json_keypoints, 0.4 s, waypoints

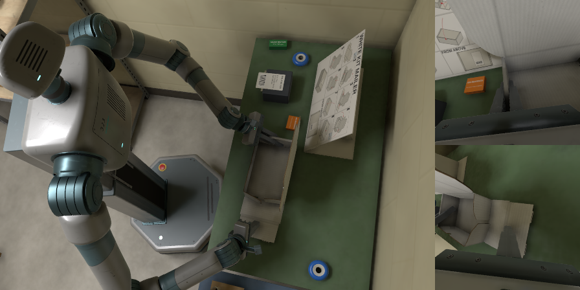R 475 -245 27, 33 47 -82, -20 -81 -55, 0. L 597 78 31, 71 -21 -67, -31 -95 -3, 9. Camera 573 -473 1483, -15 36 -92, 98 -3 -17
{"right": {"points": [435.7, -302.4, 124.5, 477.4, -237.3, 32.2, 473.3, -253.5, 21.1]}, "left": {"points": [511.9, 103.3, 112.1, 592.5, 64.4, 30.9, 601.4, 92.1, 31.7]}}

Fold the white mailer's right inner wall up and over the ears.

{"right": {"points": [435.3, -315.1, 127.6, 479.2, -232.6, 51.6, 476.1, -246.4, 37.5]}, "left": {"points": [510.9, 100.4, 107.4, 592.8, 68.3, 25.2, 598.9, 87.3, 26.2]}}
